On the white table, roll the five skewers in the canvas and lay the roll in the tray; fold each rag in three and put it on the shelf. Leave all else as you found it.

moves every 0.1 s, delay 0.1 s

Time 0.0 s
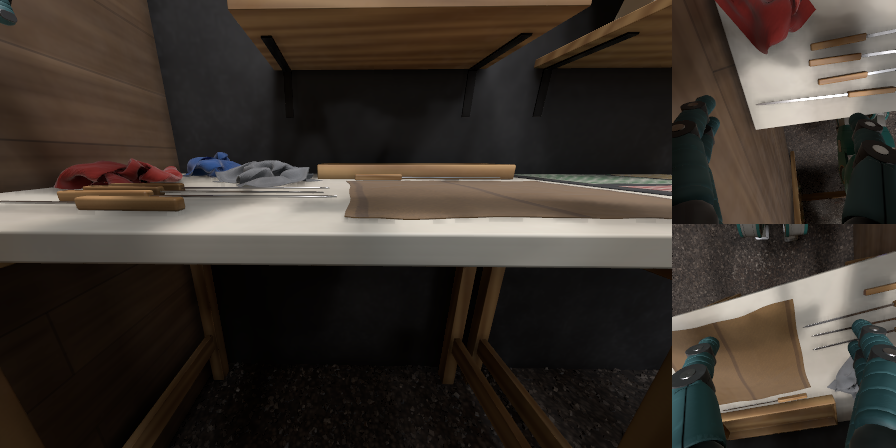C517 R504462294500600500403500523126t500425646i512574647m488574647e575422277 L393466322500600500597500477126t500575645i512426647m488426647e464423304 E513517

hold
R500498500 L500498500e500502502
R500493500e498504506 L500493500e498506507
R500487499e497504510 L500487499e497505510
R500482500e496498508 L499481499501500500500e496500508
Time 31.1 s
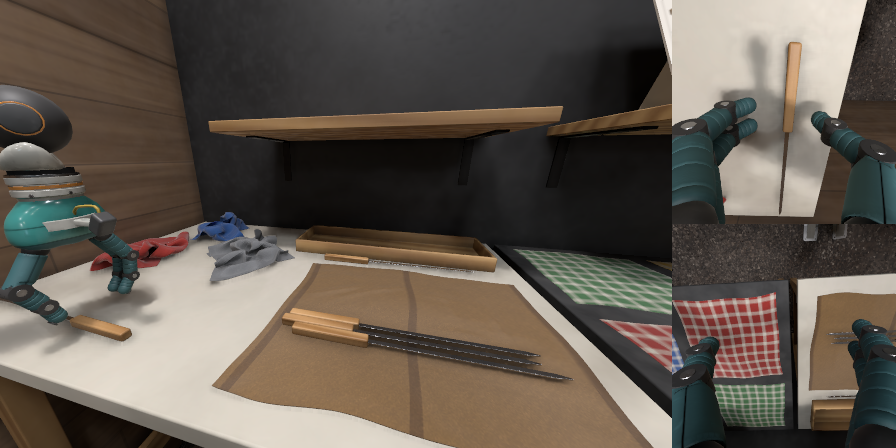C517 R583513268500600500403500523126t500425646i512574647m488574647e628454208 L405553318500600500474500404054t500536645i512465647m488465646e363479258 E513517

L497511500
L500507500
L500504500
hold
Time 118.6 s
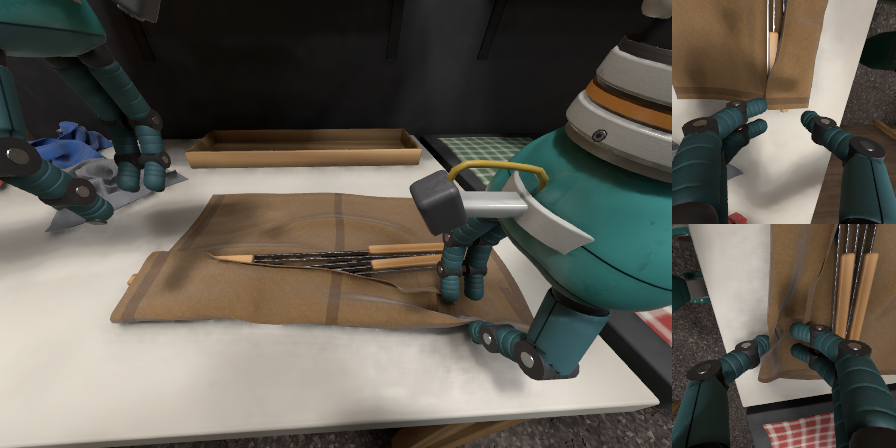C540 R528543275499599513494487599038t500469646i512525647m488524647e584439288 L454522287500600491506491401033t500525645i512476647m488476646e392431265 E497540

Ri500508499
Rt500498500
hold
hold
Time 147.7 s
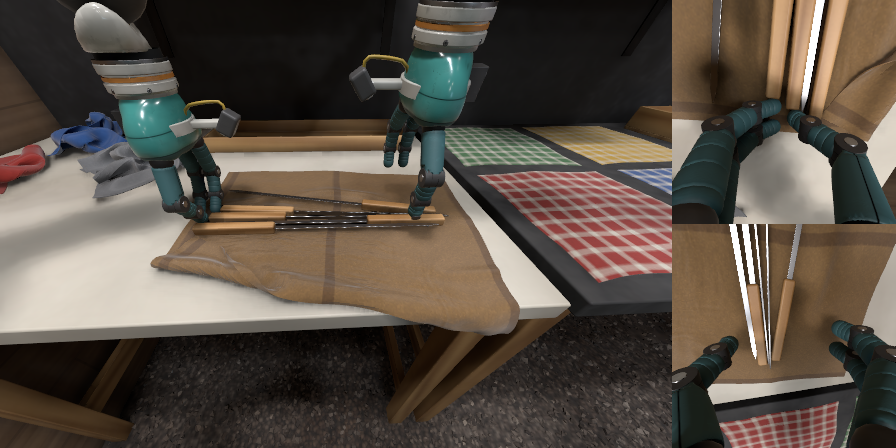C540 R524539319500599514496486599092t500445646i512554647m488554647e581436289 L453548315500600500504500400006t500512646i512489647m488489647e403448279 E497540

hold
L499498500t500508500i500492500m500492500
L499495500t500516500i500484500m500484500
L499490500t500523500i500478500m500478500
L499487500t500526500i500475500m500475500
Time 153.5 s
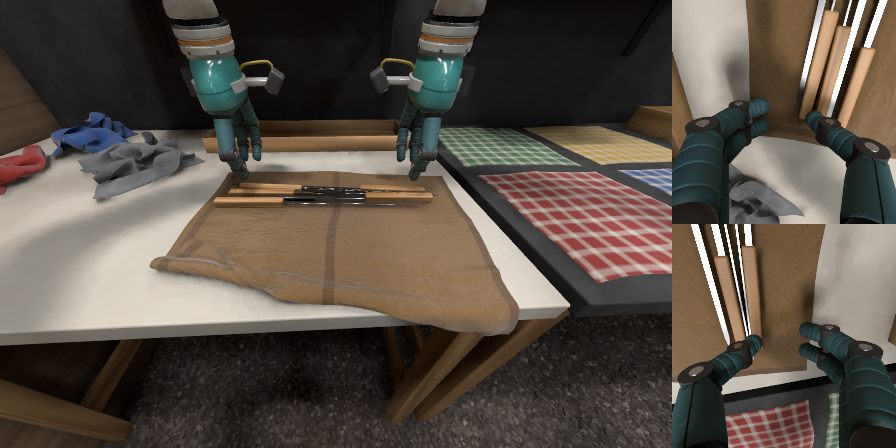C540 R535541342500599512504488599031t500474646i512522647m488522647e584446290 L461542344499599515502515401031t500527646i512479646m488478647e416451285 E497540

R510503510498502501500t500504500i500498500m500498500 L493504514498501500500t500496500i500501500m500502500
R507507507497501500500t500504499i500497499m500498499 L496507510497500500500t500495500i500501500
R504508505497500499500t500508498i500494499m500495499 L497508508496500500500t500496500
R503508505497500499500t500502500i500499500m500499500 L497507507496500500500t500496499i500504499m500504499
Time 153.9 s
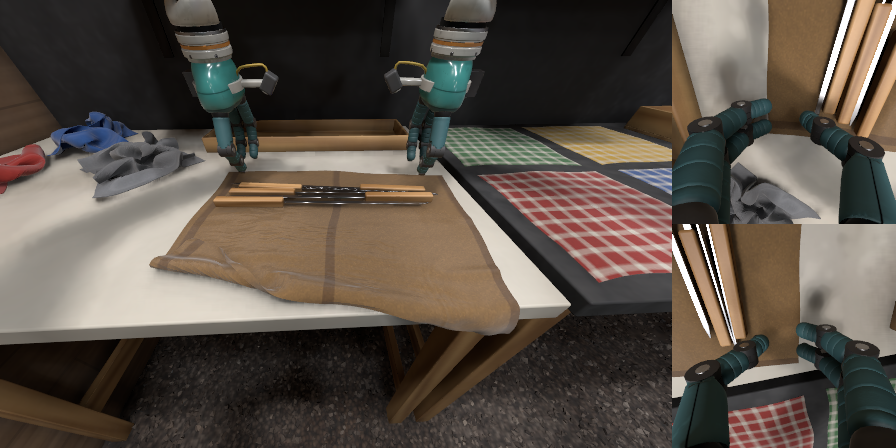C540 R539543345500600509506491599025t500478645i512519646m488520646e584449291 L459543348500599512501512401026t500523645i512480646m488480646e419456287 E497540

R502506504497500500500t500505499i500496499m500496499 L498506505497500500500t500499500i500499500m500501500
R501503502t500498501i500503501m500502501 L499504503498500500500i500500501m500499500
hold
R500500500
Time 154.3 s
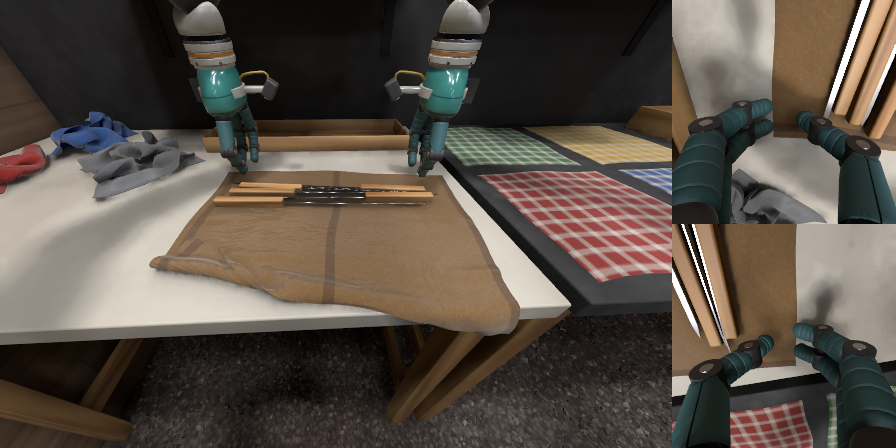C540 R539545346500600505506495600020t500481645i512517646m488518646e583452292 L459545350500600507501507400024t500521645i512480647m488481646e421459288 E497540

hold
Ri500501500m500501500
R500501501
R500502501499500500500 L500502500499500500500
R500504500 L500504500
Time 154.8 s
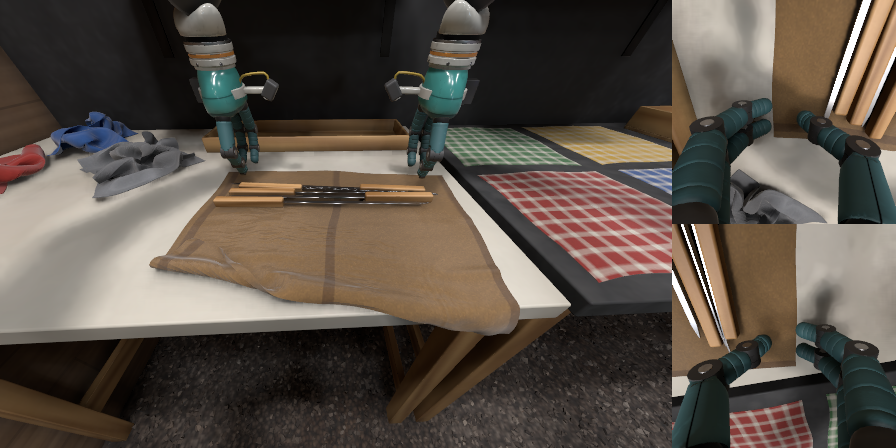C540 R539546346500600505506495600024t500479645i512520647m488520647e582452292 L459546350500600507501507400025t500521645i512480647m488480646e421459288 E497540

R500506500498500500500 L500507500498500500500
R500508500498500500500 L500508501497500500500
R500508500498500500500 L500507500
R500505500 L500505500499500500500
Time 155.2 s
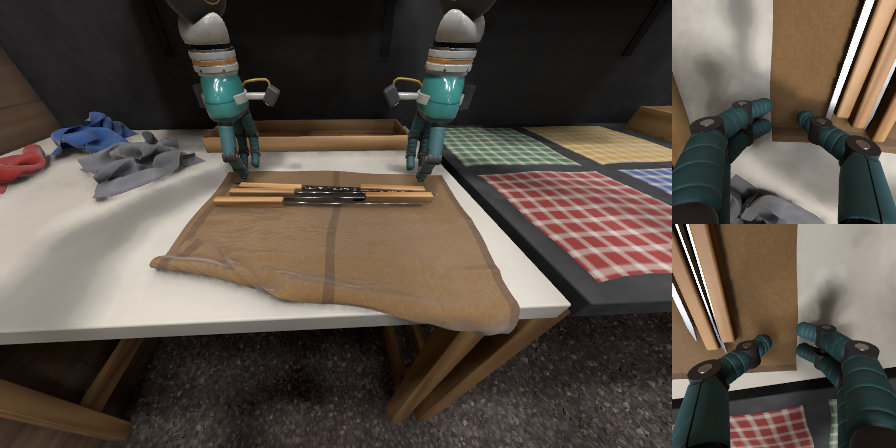C540 R539548346500600502506498600024t500479645i512520647m488520647e581455293 L459549350500600503501503400025t500521645i512480647m488480646e423462288 E497540

hold
hold
R500501499t500504500i500495500m500496500e497497500 L500501499t500496500i500505499m500504500
R500500498m500495500e498496500 L500501498t500496500i500506499
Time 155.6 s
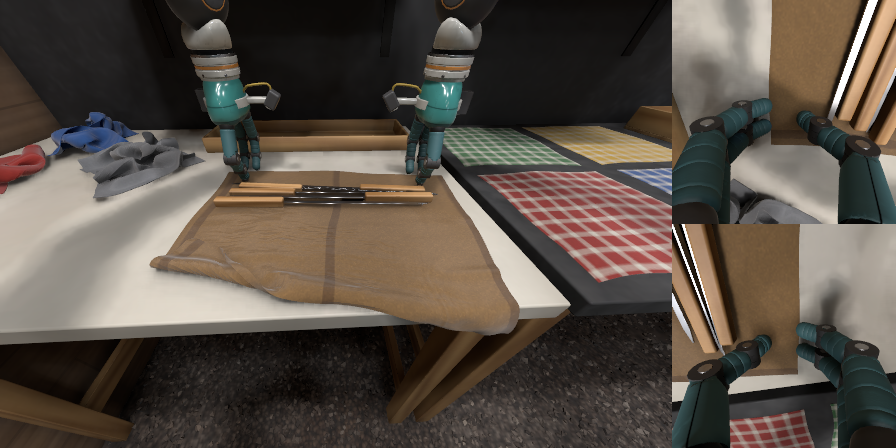C540 R539549346500600502506498600022t500480645i512519647m488519647e580455293 L459549350500600503501503400023t500520645i512481647m488480646e424462288 E497540

R500500498t500504500i500494500m500495500 L500501498t500496500i500506499m500505500
R500501497t500504500i500494500m500495500 L499502498t500495500i500505500m500505500
R500500498t500504500i500494500m500495500 L499501498i500504500m500505500
R500500498t500504500i500494499m500495500 L499501498t500496500i500504500m500505500
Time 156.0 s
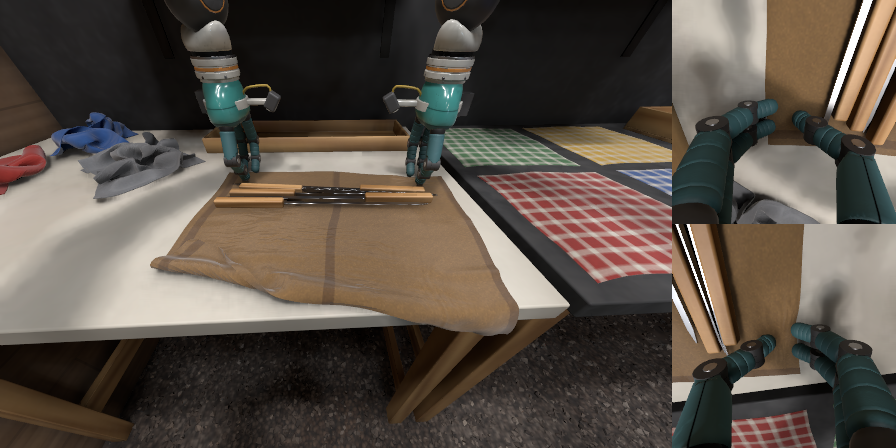C540 R539550345500600502506498600012t500485645i512513647m488514647e581455293 L459549349500600503501503400012t500515645i512487646m488486646e423462288 E497540

R500500498t500504500i500494499m500495500 L500501498t500496500i500505500m500505500
R500500498t500504500i500494500m500495500 L500501498t500496500i500505500m500505500
R500500498t500504500m500495500 L500501498i500505500m500505500
R500500498t500504500i500495500m500495500 L499501498t500496501i500505500m500505500
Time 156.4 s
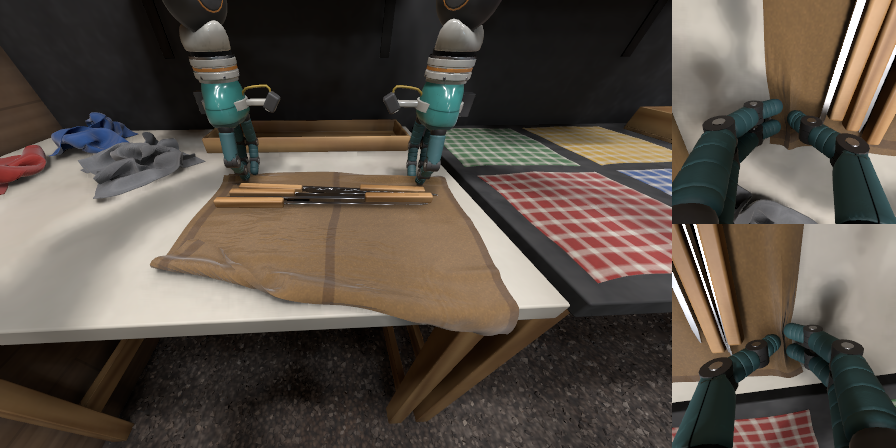C540 R539549344500600502506498600000t500490645i512506647m488508647e581454292 L459549348500600503501503400002t500511645i512492647m488491647e422462288 E497540

Rt500504500i500494500m500495500 Li500505500m500505500
Rt500504500m500495500 Lt500496501i500506500m500505500
Rt500505500m500494500 Lt500495500i500505500m500505500
Rt500502499m500498499 Lt500494500m500505500
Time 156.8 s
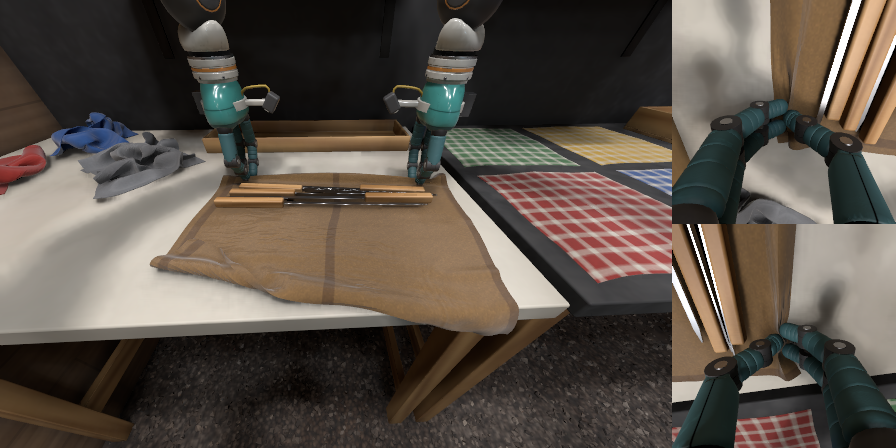C540 R539549344500600502506498600000t500491646i512504648m488505648e582454292 L459549347500600503501503400000t500507646i512496647m488496647e421461288 E497540

Rt500512494i500489495m500490495 Lt500495498i500505498m500504498
Rt500522488i500482490m500483491 Lt500485492i500513494m500512494
Rt500528484i500477487m500478488 Lt500477486i500520489m500519490
R500501500t500527484 Lt500475484i500521488m500520489
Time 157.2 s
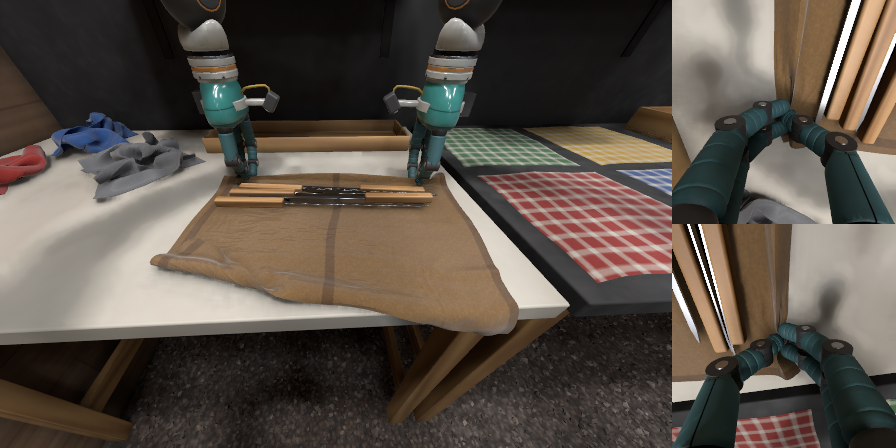C540 R539549344500600502506498600000t500492646i512503647m488503647e582454292 L459549348500600503501503400000t500503645i512499647m488501646e421461288 E497540

Lm500518490
Lt500478486
hold
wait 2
R500499499 L500500499
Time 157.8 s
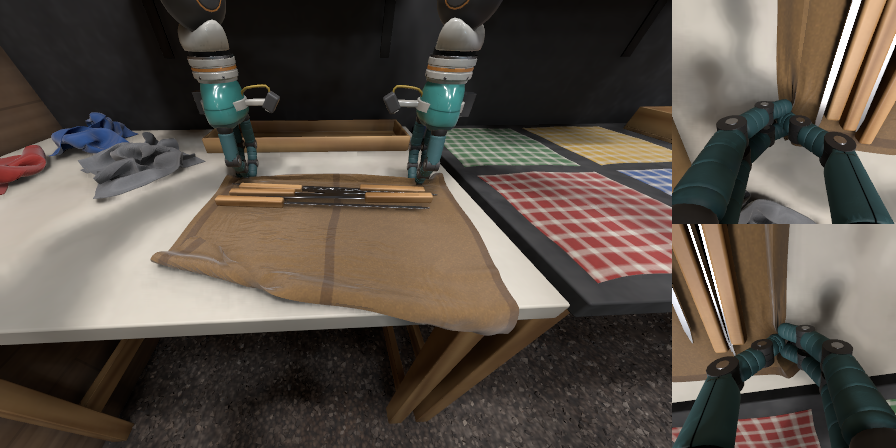C540 R539549343500600502506498600000t500493646i512502647m488503647e582454292 L459549347500600503501503400000t500501644i512499647m488502645e421461288 E497540

R500497498 L500498498
R500494497501500500500 L499495497501500500500
R500492496 L499492495502500500500
R500491495501500500500 L500491494
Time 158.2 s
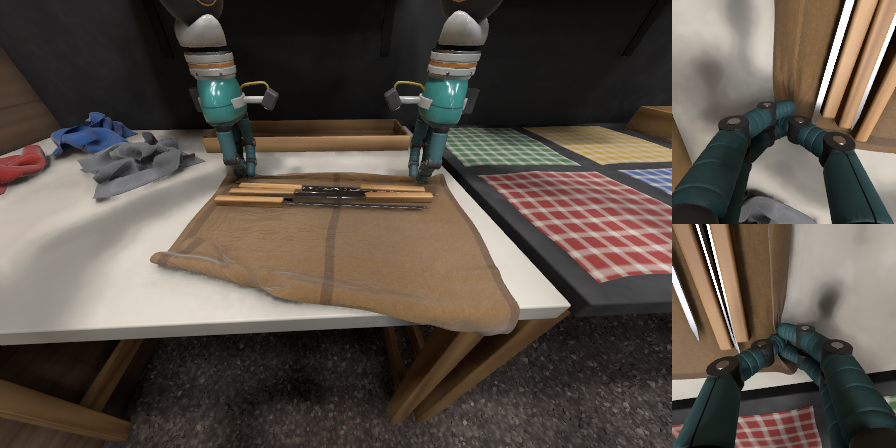C540 R539546342499600503506497600000t500493646i512502647m488503647e583451291 L459547346500600505501505400000t500500644i512503645m488501645e419459287 E497540

R500492494 L500492494e495488498
R500493493 L500492493
R500494493 L500493493
R500493495 L500494495
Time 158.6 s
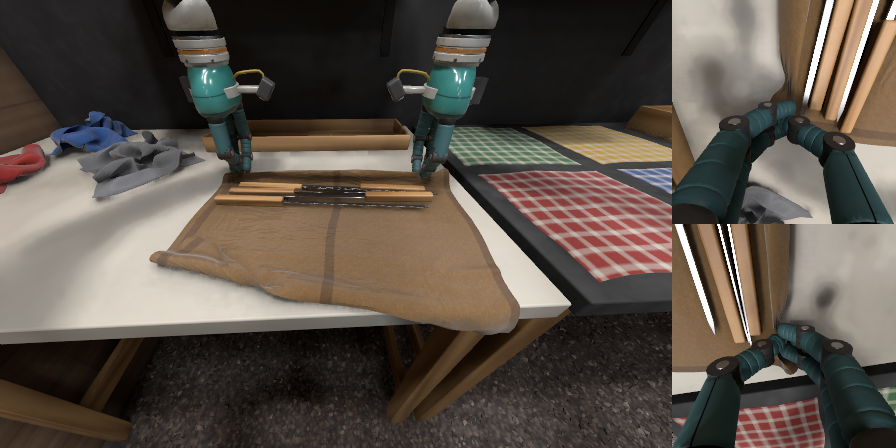C540 R539543339500600504506496600000t500493646i512502647m488503647e585448291 L459543343500600505501505400000t500500644i512503645m488501645e417454286 E497540

R500497497 L500497496
hold
R500500500
hold
hold
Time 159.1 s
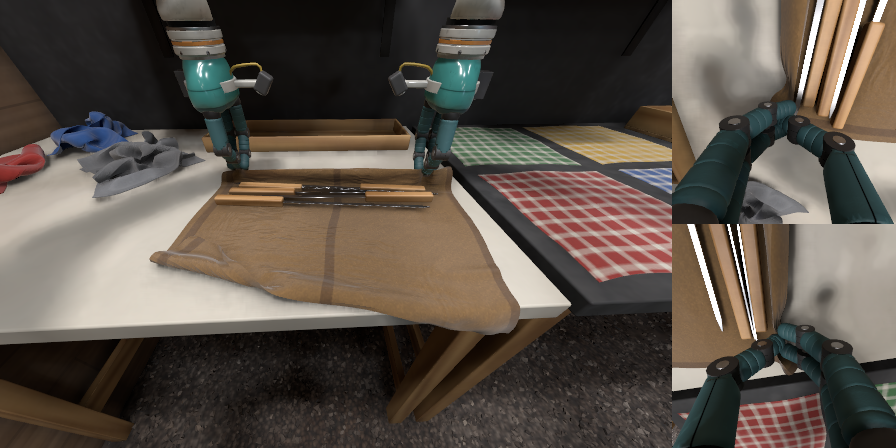C540 R539542338500600503506497600000t500493646i512502647m488503647e586447290 L459542342500600505501505400000t500500644i512503645m488501645e416453286 E497540

Lt500480487i500515491m500516490
Lt500490492i500506495m500507494
L500500500500501500500t500508499i500488500m500490499
Lt500516501i500477502m500483501
L500500499499501500500t500522503i500481502
Li500483502m500483502
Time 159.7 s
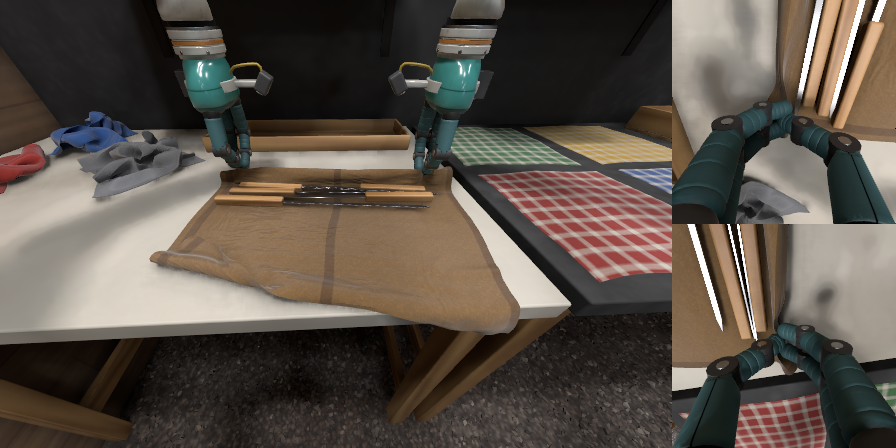C540 R539542338500600503506497600000t500493646i512502647m488503647e586447290 L459542342500600505500505400000t500508643i512491645m488491645e416453286 E497540

L500500500i500490501m500489501
hold
hold
hold
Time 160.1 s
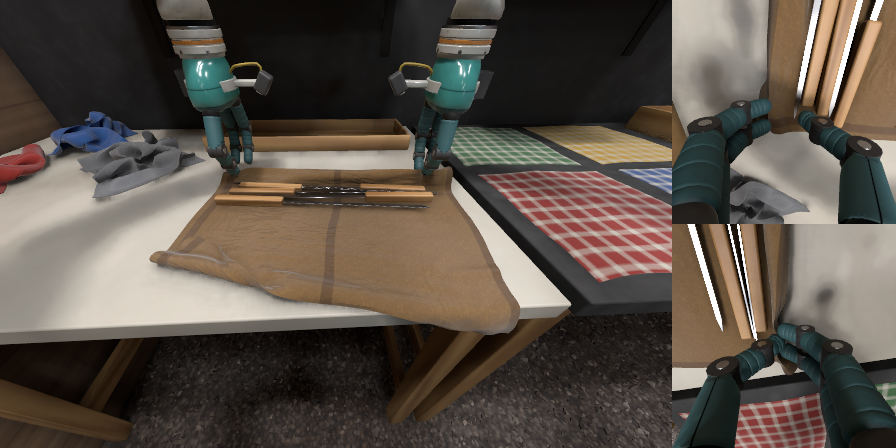C540 R539542338500600503506497600000t500493646i512502647m488503647e586447290 L459542342500600504500504400028t500523645i512478647m488478646e416453286 E497540

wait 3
L500502500499501500500
L500503500
L500506500499500500500
L500508500
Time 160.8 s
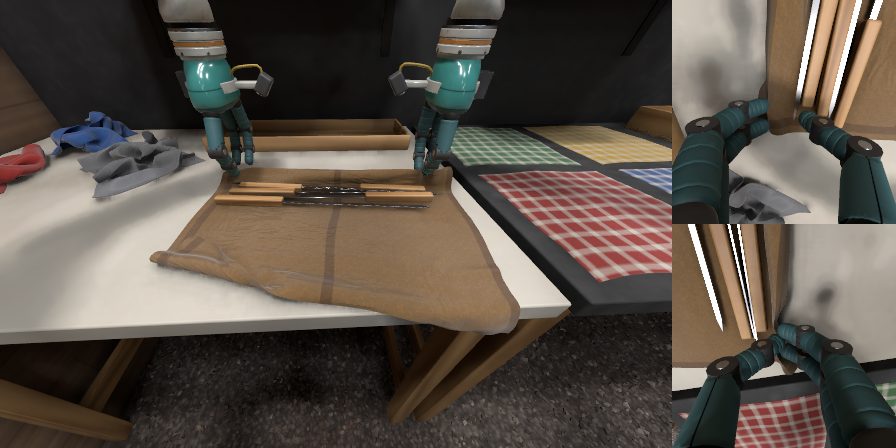C540 R539542338500600503506497600000t500493646i512502647m488503647e586447290 L459543342500600503499503400029t500523646i512477647m488478646e417454286 E497540

L500509501498500500500
L500507503498500500500
L500506503
L499507502499500500500t500502501
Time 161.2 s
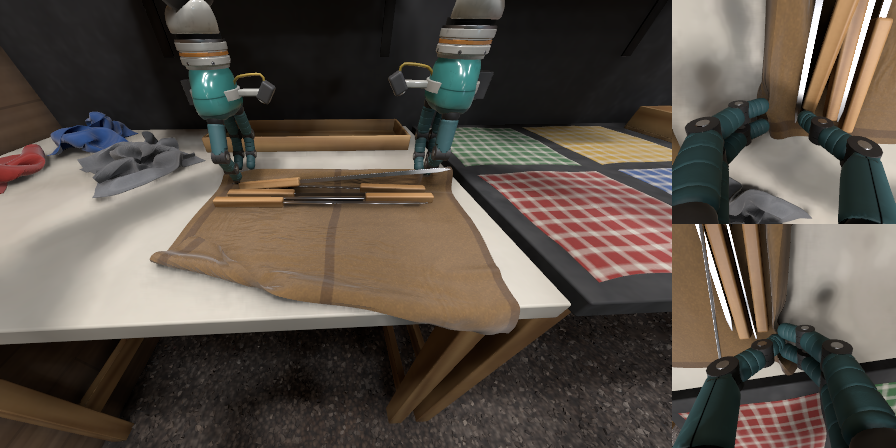C540 R539542338500600503506497600000t500493646i512502647m488503647e586447290 L459546343500600501499501400028t500522645i512477647m488478646e419457287 E497540

L499506500t500503501
Lt500505502
Lt500502500
hold
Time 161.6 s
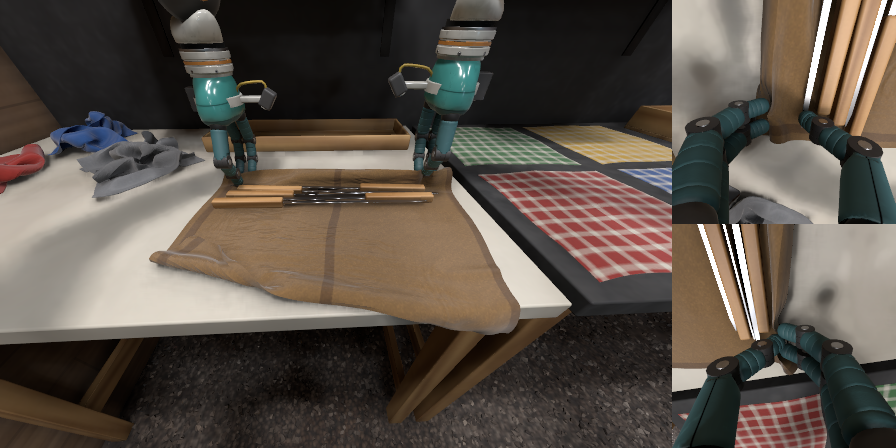C540 R539542338500600503506497600000t500493646i512502647m488503647e586447290 L459547343500600500499500400030t500524646i512477647m488478646e419458287 E497540

hold
Lt500499500
Lt500496500i500505500m500504500
L500499501t500495500i500506500m500505500
L500497501t500495500
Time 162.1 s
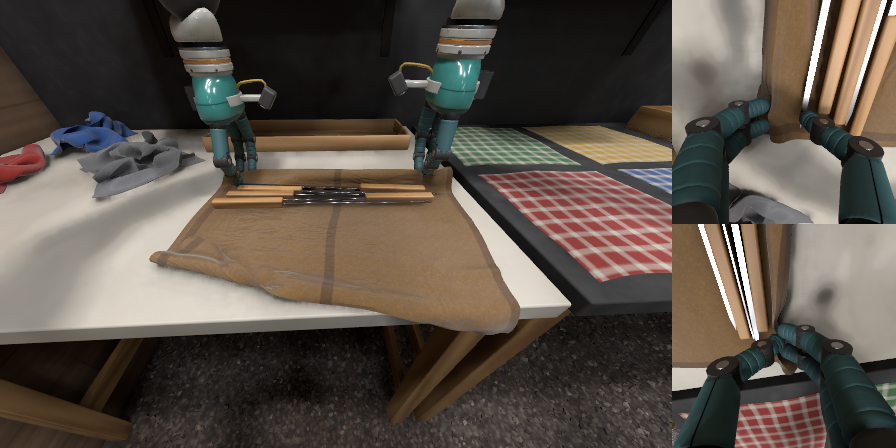C540 R539542338500600503506497600000t500493646i512502647m488503647e586447290 L459547343500600500499500400026t500522645i512479647m488479647e419458287 E497540

L500498502t500499500i500501500m500501500
L500500503t500494498i500505498m500505499
L500501504t500498500i500501500m500502500
L500500504t500494499i500505499m500504499
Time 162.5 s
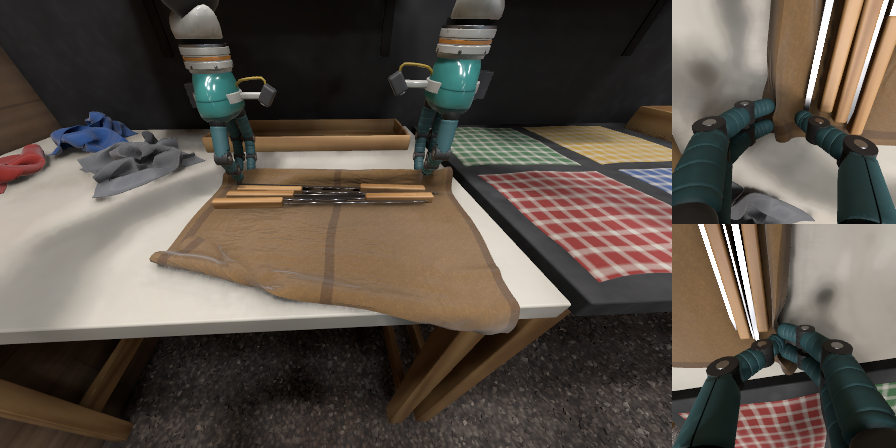C540 R539542338500600503506497600000t500493646i512502647m488503647e586447290 L459547344500600500499500400017t500517645i512484646m488483646e420459287 E497540

Lt500490496i500509497m500508497
Lt500501501i500499501m500500501
Li500497501m500498501
hold
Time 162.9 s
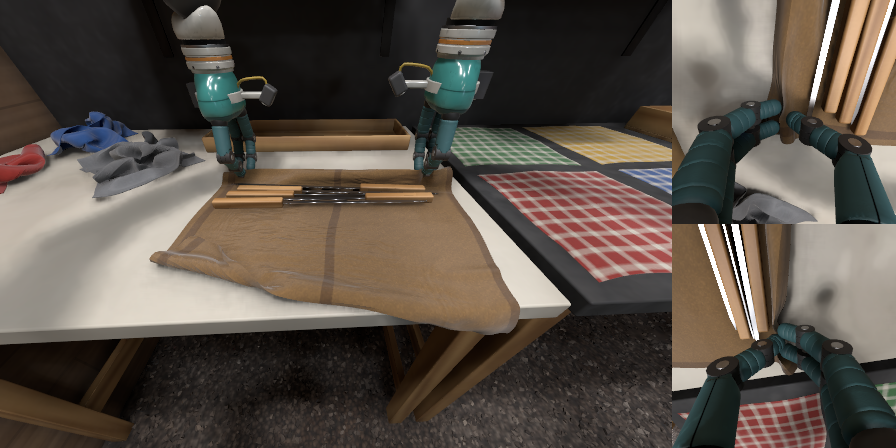C540 R539542338500600503506497600000t500493646i512502647m488503647e586447290 L459547345500600500499500400011t500514645i512487646m488486646e420459288 E497540

hold
L500503500
L500505500i500499500
L500506500
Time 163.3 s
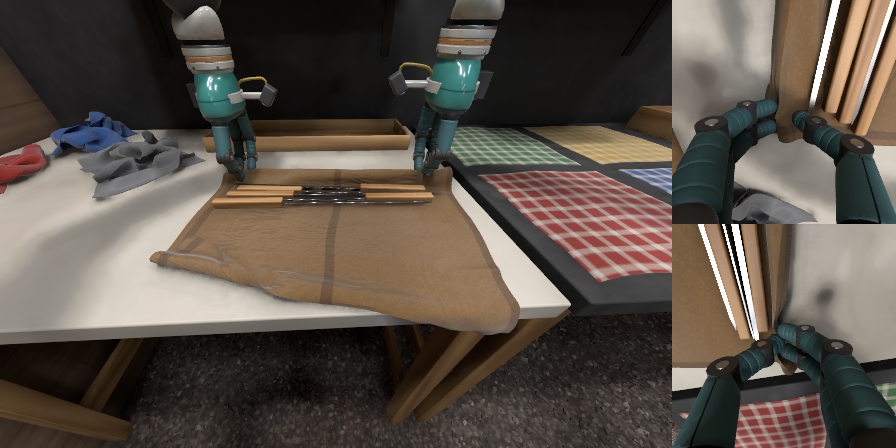C540 R539542338500600503506497600000t500493646i512502647m488503647e586447290 L459548345500600500499500400015t500517646i512485647m488485646e420460288 E497540

L500505501
L500504500
hold
L500501500
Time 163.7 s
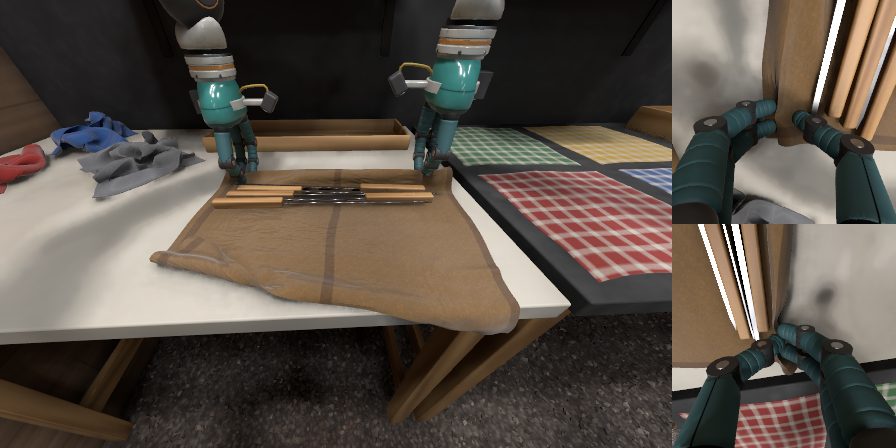C540 R539542338500600503506497600000t500493646i512502647m488503647e586447290 L459549345500600500499500400016t500517645i512484646m488485646e420460288 E497540

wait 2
Lt500495500i500505500m500504500
hold
L500501499t500495500m500504500
Lt500495500i500505500m500505500
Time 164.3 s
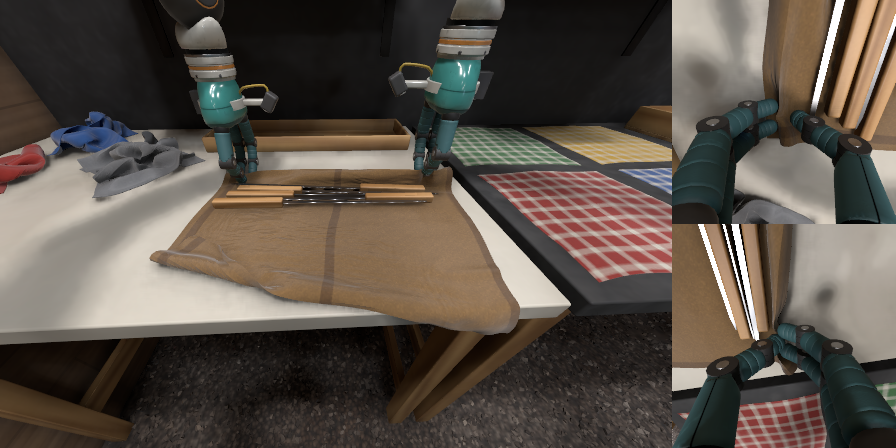C540 R539542338500600503506497600000t500493646i512502647m488503647e586447290 L459549345500600500499500400009t500513646i512488647m488487646e420461288 E497540

Lt500495500i500505500
Lt500495500i500505500m500505500
Lt500494500i500505500m500506500
Lt500499499i500505500
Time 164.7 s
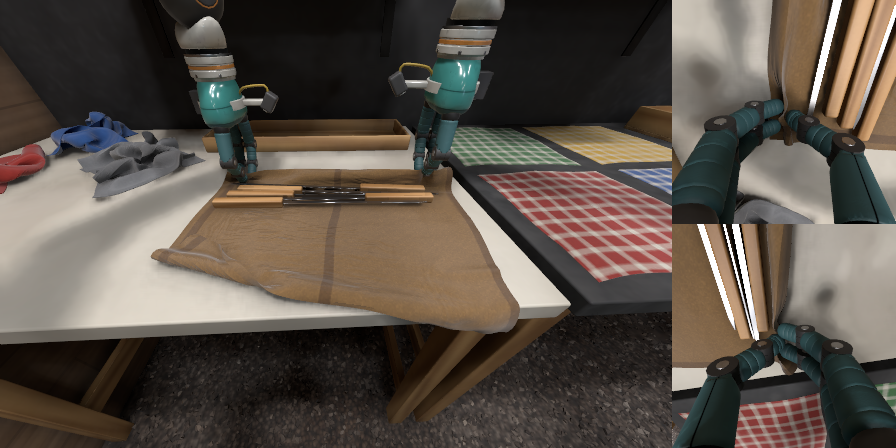C540 R539542338500600503506497600000t500493646i512502647m488503647e586447290 L459549345500600500499500400002t500510646i512492647m488490647e420460288 E497540

Li500505500m500502499
Li500506500
Lt500490497i500504498m500508497
Lt500480492i500510494m500515494
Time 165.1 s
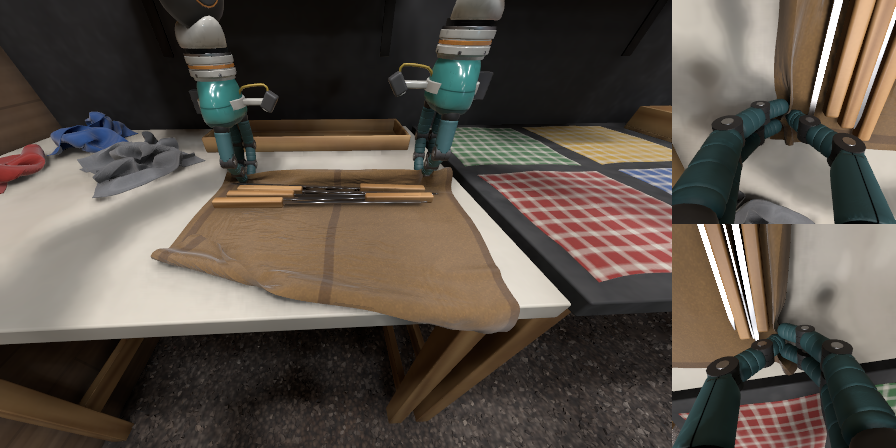C540 R539542338500600503506497600000t500493646i512502647m488503647e586447290 L459549345500600500499500400000t500511646i512497647m488491647e420460288 E497540

Lt500472485i500516489m500522489
Lt500474484i500518489
Lt500476485m500519490
hold
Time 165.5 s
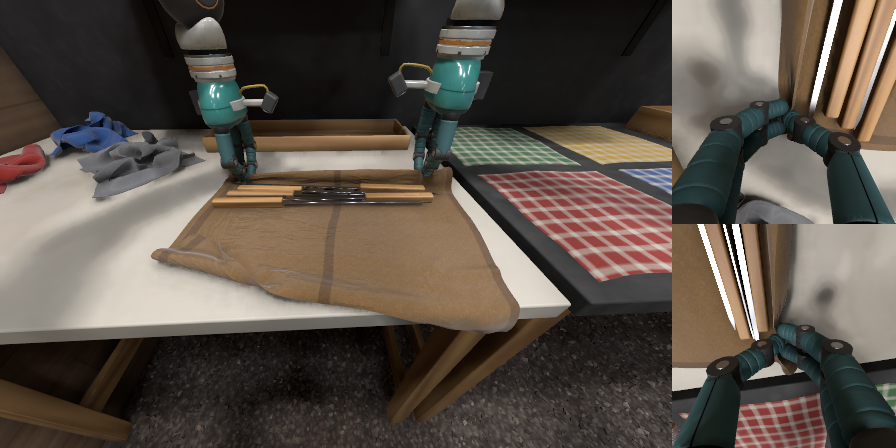C540 R539542338500600503506497600000t500493646i512502647m488503647e586447290 L459549345500600500499500400000t500506645i512496646m488495646e420460288 E497540

hold
hold
hold
L500501499
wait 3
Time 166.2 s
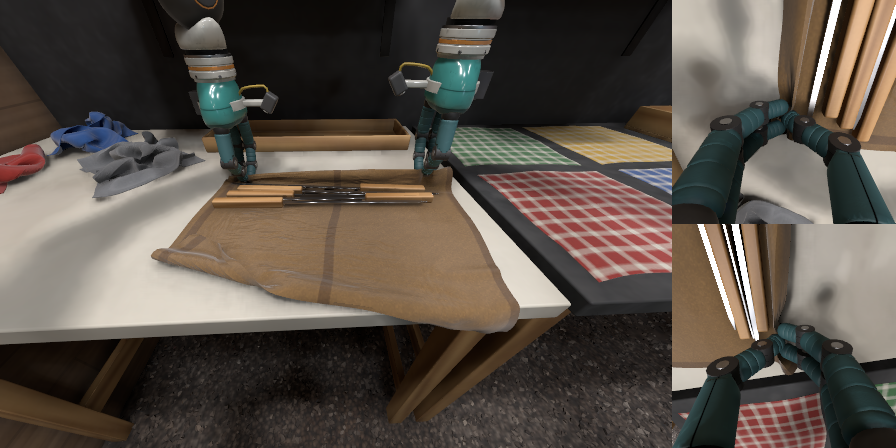C540 R539542338500600503506497600000t500493646i512502647m488503647e586447290 L459549344500600500499500400000t500506645i512496646m488495646e420460288 E497540

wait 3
L500499499
L500496499501500500500
L500493498
R500499499 L500491496501500500500
R500500498 L500491495502500500500
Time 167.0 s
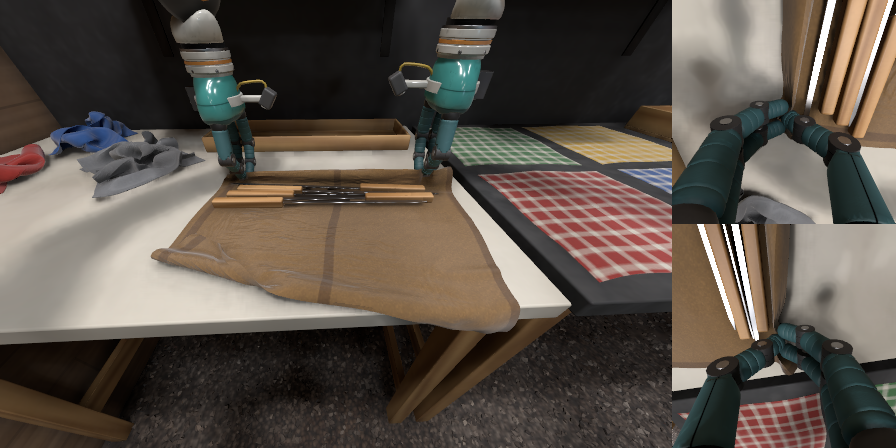C540 R539542338500600503506497600000t500493646i512502647m488503647e586447290 L459546343500600502499502400000t500506645i512496646m488495646e418458287 E497540

R500500497501500500500 L500491494502501500500e494486496
R500500496 L500492493502501500500
R500499495502500500500 L500493492502501500500
R500500494 L500496490502501500500
